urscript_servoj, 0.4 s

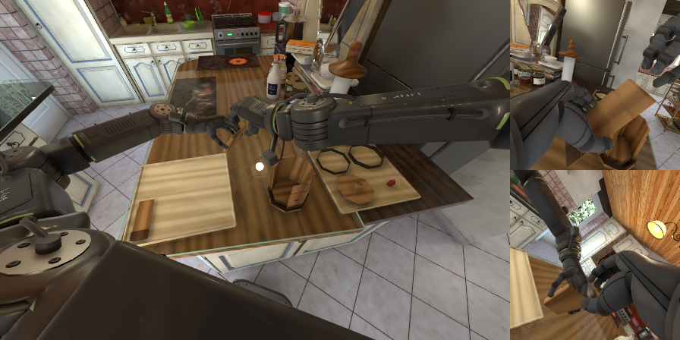R joints 113 18 -107 115 29 -28 76, 448 165 336, 35 42 -84, 25 82 51, 25, tips 12 20 105, 20 57 105, 5 58 105, -9 34 55, -18 33 50. L joints 51 73 -60 100 149 -44 -19, 485 214 249, -25 -83 -51, -90 39 -18, 49, tips 12 -8 104, 18 -69 105, 4 -70 105, -10 -71 102, -23 -66 91. Torso joints 868. Base. Head 18 52. Camera 126 25 611, 58 19 -79, 31 -95 0
servoj([1.9755, 0.3056, -1.8703, 2.0085, 0.4986, -0.4806, 1.3347]) # right
rq_move(177) # right
set_thumb([0.012, 0.020, 0.105]) # right
set_index([0.020, 0.057, 0.105]) # right
set_middle([0.005, 0.058, 0.105]) # right
set_ring([-0.009, 0.034, 0.055]) # right
set_little([-0.018, 0.033, 0.050]) # right
servoj([0.8849, 1.2709, -1.0427, 1.7484, 2.6027, -0.7736, -0.3256]) # left
rq_move(100) # left
set_thumb([0.012, -0.008, 0.104]) # left
set_index([0.018, -0.069, 0.105]) # left
set_middle([0.004, -0.070, 0.105]) # left
set_ring([-0.010, -0.071, 0.102]) # left
set_little([-0.023, -0.066, 0.091]) # left
set_torso([0.868])
set_base([0.000, 0.000, 0.0000])
set_head([0.3124, 0.9087])

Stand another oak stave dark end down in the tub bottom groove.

servoj([1.8490, 0.2372, -1.8692, 1.9151, 0.4212, -0.5052, 1.3277]) # right
rq_move(179) # right
set_thumb([0.013, 0.021, 0.105]) # right
servoj([0.8847, 1.2721, -1.0424, 1.7492, 2.6032, -0.7738, -0.3258]) # left
rq_move(147) # left
set_thumb([0.012, -0.020, 0.103]) # left
set_index([0.018, -0.062, 0.105]) # left
set_middle([0.004, -0.066, 0.105]) # left
set_ring([-0.010, -0.068, 0.102]) # left
set_little([-0.023, -0.067, 0.091]) # left
set_base([0.000, 0.000, -0.0002])
set_head([0.3113, 0.9075])
